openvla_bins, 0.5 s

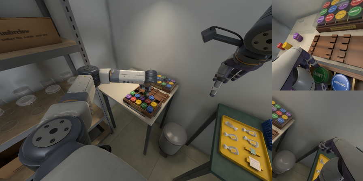R 301 -19 345, 0 76 65, 64 -50 58, 96, tips 15 -12 123, 21 106 124, 4 106 125, -13 107 122, -28 104 102. L 80 17 703, -1 78 63, 12 63 -77, 23, tips 15 -19 124, 15 -70 125, 7 -45 63, -10 -43 56, -22 -42 51. Base. Camera 544, 0 -76 -65

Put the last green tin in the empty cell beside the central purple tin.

128 128 128 128 128 128 255 128 128 128 128 128 128 128 128 128 128 128 128 128 128 128 128 137 135 128 128 128 21 128 128 128 128 128 128 128 128 128 128 128 128 128 128 128 128 128 128
